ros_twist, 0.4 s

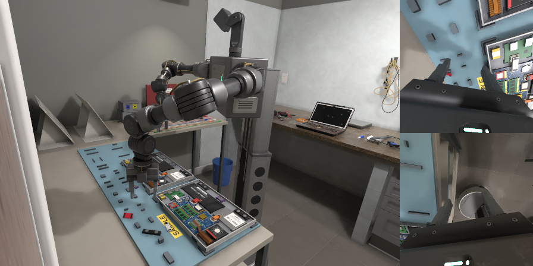R 389 -340 97, 0 0 -100, -68 -73 0, 70. L 500 370 64, 0 0 -100, -100 9 0, 72. Base. Camera 475 1141 570, -21 -92 -32, -98 21 5

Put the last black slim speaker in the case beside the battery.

right_twist: {linear: {x: 0.000, y: 0.000, z: 0.000}, angular: {x: 0.00, y: 0.00, z: 0.00}}
right_gripper: {position: 0.070}
left_twist: {linear: {x: -0.046, y: 0.263, z: -0.001}, angular: {x: 0.00, y: 0.00, z: -0.44}}
left_gripper: {position: 0.072}
cmd_vel: {linear: {x: 0.000, y: 0.000}, angular: {z: 0.000}}
